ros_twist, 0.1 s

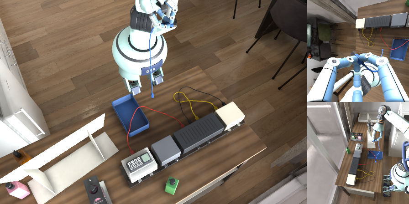R 302 -72 571, 24 45 -86, -44 -74 -51, 8, tips 0 -9 143, 13 4 145, -13 4 145. Base. Camera 882 -468 1190, -44 26 -86, 50 87 0

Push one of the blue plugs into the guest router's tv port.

twist: {linear: {x: 0.000, y: 0.000, z: 0.000}, angular: {x: 0.00, y: 0.00, z: 0.00}}
gripper: {position: 0.000}
thumb: {thumb_x: 0.000, thumb_y: 0.000, thumb_z: 0.000}
index: {index_x: 0.000, index_y: 0.000, index_z: 0.000}
middle: {middle_x: 0.000, middle_y: 0.000, middle_z: 0.000}
cmd_vel: {linear: {x: 0.000, y: 0.000}, angular: {z: 0.00}}
